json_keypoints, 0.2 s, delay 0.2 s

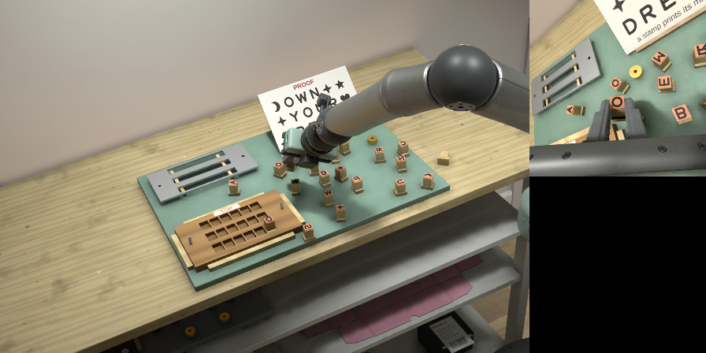R 465 -427 98, 17 -67 -72, -87 24 -43, 17. Base. Camera 970 829 1107, -26 -75 -61, -91 41 -12
{"arm": {"points": [444.6, -346.9, 184.3, 481.5, -431.6, 105.6, 449.1, -422.8, 89.7]}, "base": [0.0, 0.0, 0.000]}

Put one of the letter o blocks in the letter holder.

{"arm": {"points": [525.2, -317.3, 170.1, 542.8, -409.8, 95.0, 523.2, -408.2, 91.2]}, "base": [-0.2, 0.0, 0.000]}
